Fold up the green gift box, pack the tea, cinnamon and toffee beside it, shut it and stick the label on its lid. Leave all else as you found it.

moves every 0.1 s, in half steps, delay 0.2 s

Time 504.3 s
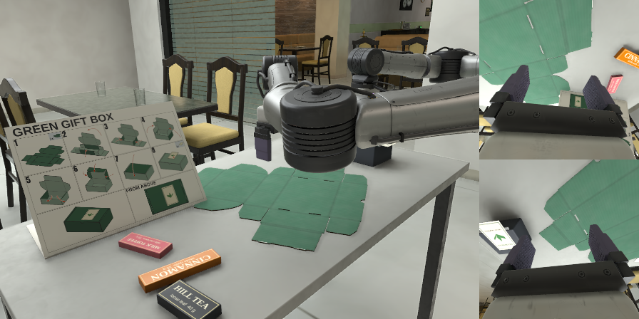C519 R582567514500600500427500431094e657530546 L517565455500600500427500431094e523529374

hold
R500496500 L500496500
R500486500e500486500 L500486500e500486500
R500470500e500470500 L500470500e500470500
R498456501e500456500 L500456500e500458500
R498446501e500452500 L500448500e500454500
R500444500e498450501 L500444500e500450500
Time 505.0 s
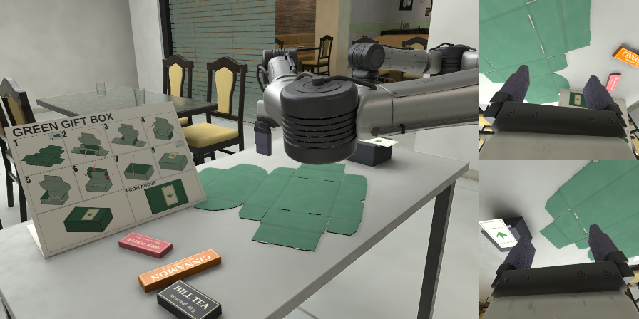C519 R582563514500600500427500431094e657527546 L517562455500600500427500431094e523526374

R500454500e500456500 L500454500e500456500
R500458500e500456500 L500458500e500456500
R500458500e500456500 L500458500e500456500
R500458500e500458500 L500456500e500456500
R500458500e500460500 L500458500e500458500
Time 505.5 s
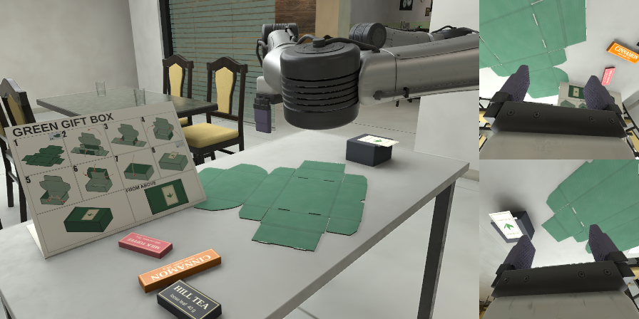C519 R582550514500600500427500431094e657515546 L517549455500600500427500431094e523514374

R500458500e500458500 L500458500e500458500
R500458500e500458500 L500460500e500458500
R500460500e500458500 L500460500e500460500
R500468500e502464499 L500466500e500462500
R500480500e502472499 L500480500e500470500
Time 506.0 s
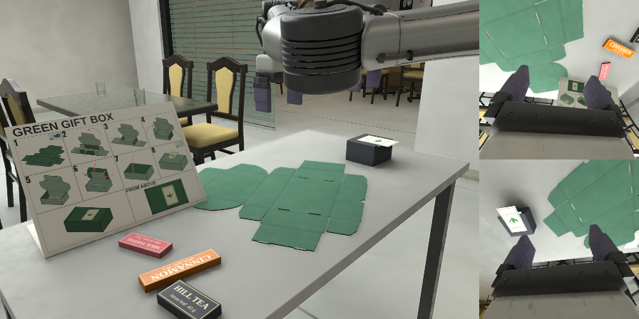C519 R582539514500600500427500431094e657504546 L517538455500600500427500431094e523503374

hold
hold
R502500499
hold
hold
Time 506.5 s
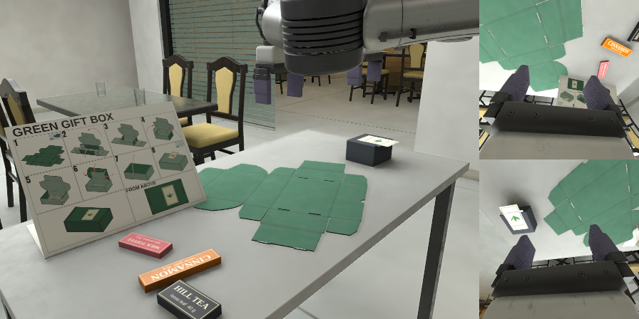C519 R582535514500600500427500431094e657498546 L517534455500600500427500431094e523497374

L500498500 B500503498
B500512491
B500526480
B500540470
B499552461
B497560455
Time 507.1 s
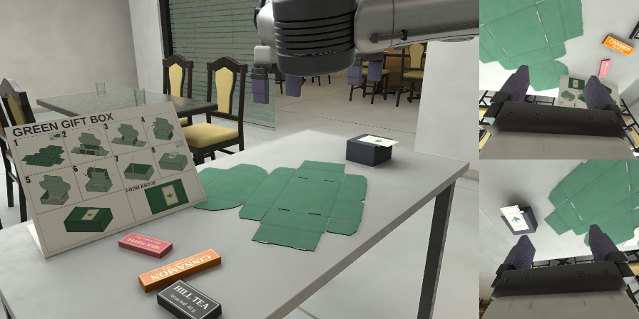C519 R582535514500600500426500433094e657498543 L516534456500600500426500433094e518497375

B494563452
B492562453
B492557456
B492550462
B492538470
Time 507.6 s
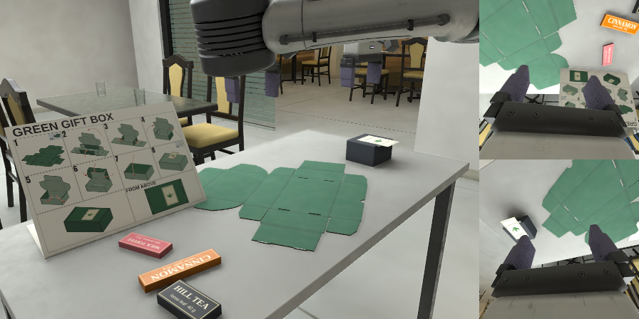C519 R577535505500600500417500444094e656498522 L503533457500600500417500444094e492497377

B493524481
B497510491
hold
hold
hold
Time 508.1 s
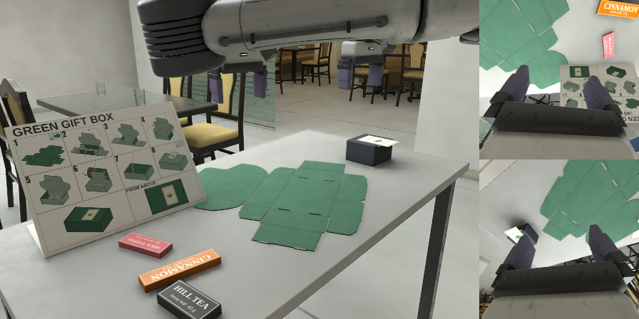C519 R574535496500600500411500454094e655498507 L495534457500600500411500454094e478497378

hold
hold
hold
hold
hold
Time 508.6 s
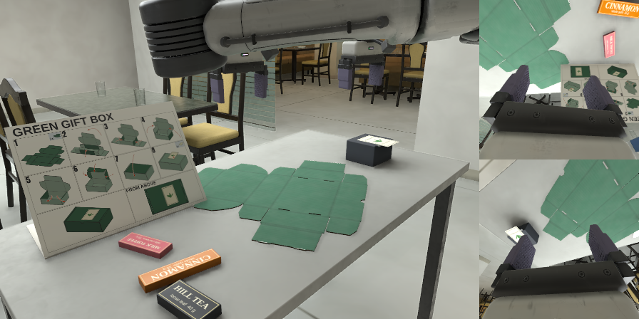C519 R574535497500600500411500454094e655498508 L496533458500600500411500454094e479497379

E492506
E469523
E440545
E419560
E420560
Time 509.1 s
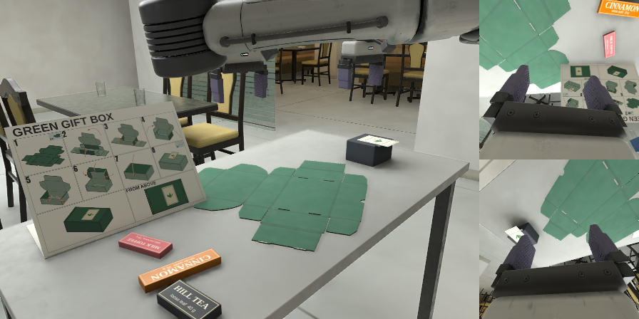C519 R574535497500600500411500454094e655498508 L496533458500600500411500454094e479497379

E442542
hold
hold
hold
hold
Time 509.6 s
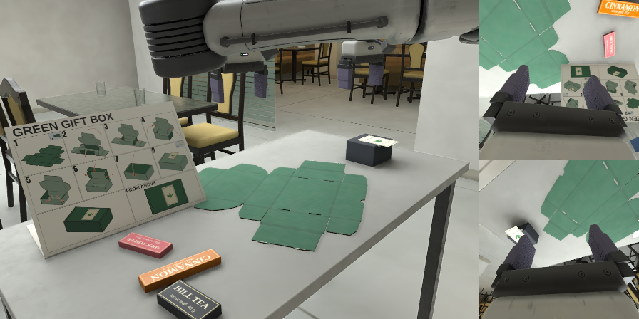C519 R574535497500600500411500454094e655498508 L496533458500600500411500454094e479497379

hold
hold
R505530516499488502460 L532530491501488498460
R511560533498476503460 L561558481502478497460
R518578540496470502460 L581576475502472497460
R516574539496470502500 L579572476504472498500
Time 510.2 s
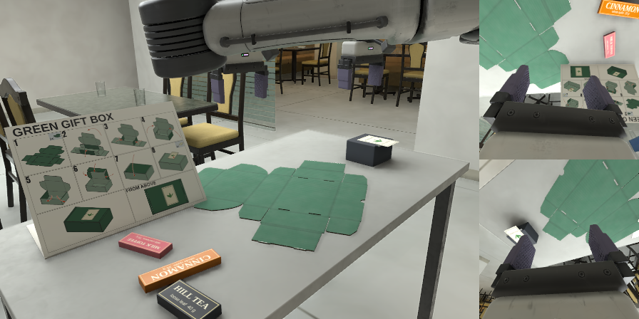C519 R574536498499600500413499451094e655499508 L497535458500600501413501451094e479498378

R512572538498470503500 L575572478504472498500
R512572541498472503460 L575572478502472497500
R513574539498472503464 L577572477504470495500
R513574539498470503500 L577570477504470495500
R513572539498470503500e506524495 L575570479502472497460e513542509
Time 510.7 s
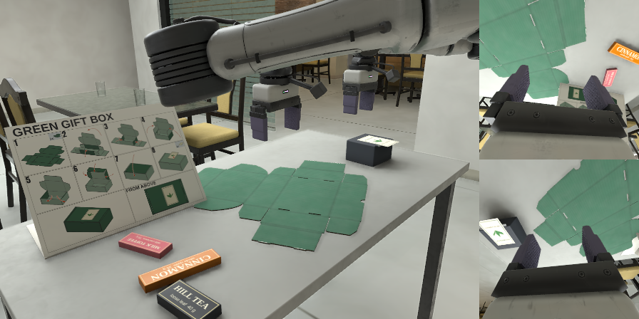C519 R577554508498600497427496432073e661509507 L516552452502600503426503433094e480508377

R513572539498470503500e502522494 L575572478502472497467e518546513
R513572539498470503500 L575572479504472498500e521552513
R513574537498472503500 L577574477504472498500e524558511
R511576533498476503500 L574576477502474497500e529562511
R510574527498480503500 L563576482502476497500e530560507
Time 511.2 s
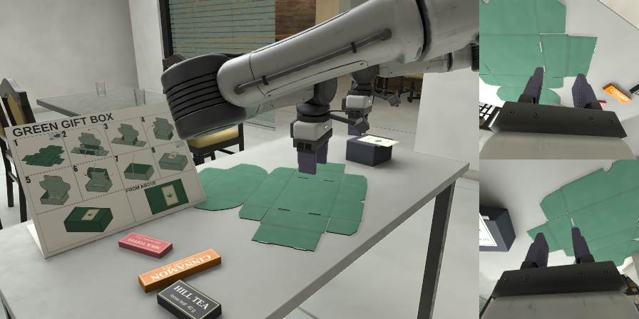C519 R581575519497600493450492414042e662516505 L537573446503600507448508415047e484520379

R507566515499488502500 L538574488502484497500e524548501
R502554504 L516566495
R497530500 L501540498
R499510502
L499500502
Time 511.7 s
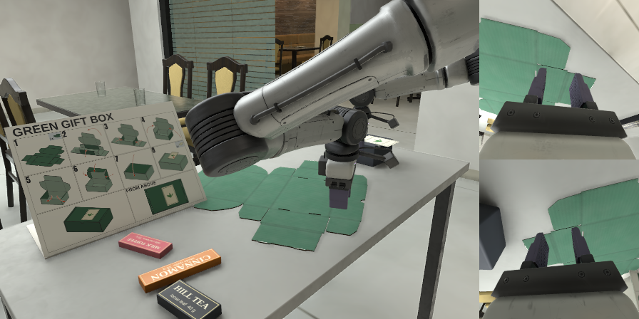C519 R584593524496599490463489408042e659524502 L551592442504599510463511408042e491533381

hold
R498504499 L500504500
R500528500497500500500 L500528500503500500500
R500554500493500502500 L502554501506500499500
R503564500493500502500 L503564500507500498500
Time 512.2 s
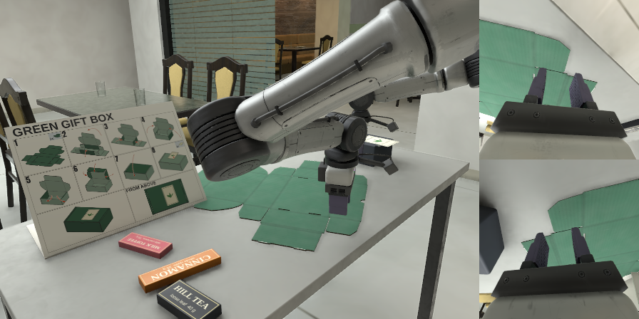C519 R583594525496599490463490408042e658525501 L550594442504599510463511408042e491534380

R503556500495500504500 L503554500507500498500
R499538502 L500538500
R499526502 L499526502
R499512502 L499514502
hold
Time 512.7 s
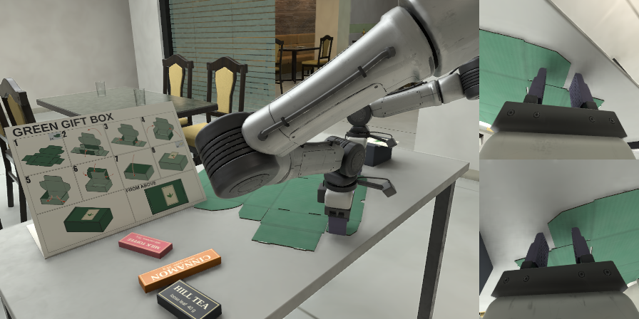C519 R584607525494599485463484408042e654532497 L551607442506599514464515408042e494540378

hold
R495504489508500496500 L504504508490500503500
R491504478516500495500 L508504516484500505500e513502547
R491504476514500495500 L509502522489500504500
R496500485 L505500514496500502500
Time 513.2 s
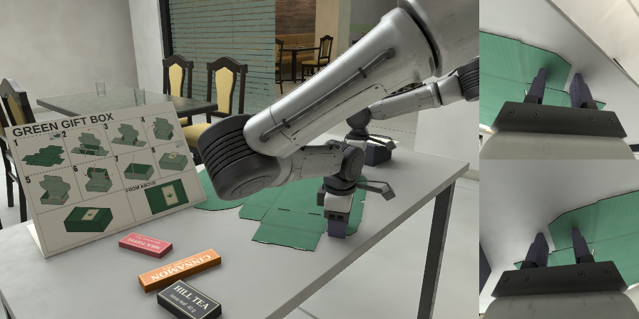C519 R583609525495599488463487408042e653532496 L551609442505599512463513408043e495541379

R496492489 L504492511
R497486488 L504484508
R505488479 L508484503503502500500
R515496469497504500500e528494509 L511492496503506500500
R529502457497508500500 L516498485504508498500
